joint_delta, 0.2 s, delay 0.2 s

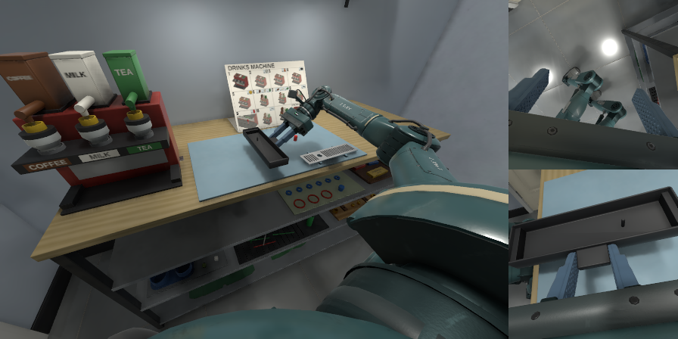R joints 73 66 -63 58 -49 93 -84, 511 -417 78, 16 78 -60, 98 -20 0, 39. L joints 147 78 -116 109 -69 114 -108, 340 400 193, 0 -1 -100, 64 -76 1, 110. Torso joints 232. Base. Head -34 38. Camera 101 -48 372, 65 -44 -62, -56 -83 0

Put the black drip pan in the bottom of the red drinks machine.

R500500500499501500500491 B492564500 E501500
